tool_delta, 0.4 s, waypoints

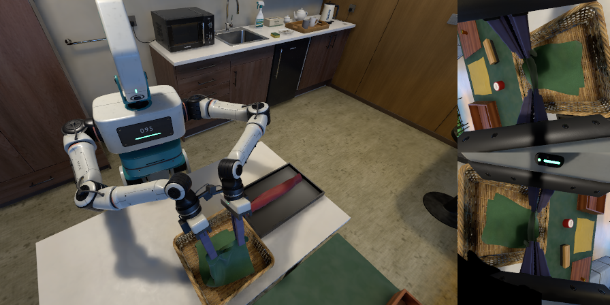R -31 717 289, 36 86 -35, 42 -49 -76, 2. L 61 731 340, 16 87 -46, -43 48 76, 3. Base. Camera 1651, 2 69 73, 100 -3 0

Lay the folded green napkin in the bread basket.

R498411528504493513498 L496575526493506512497 B500500500
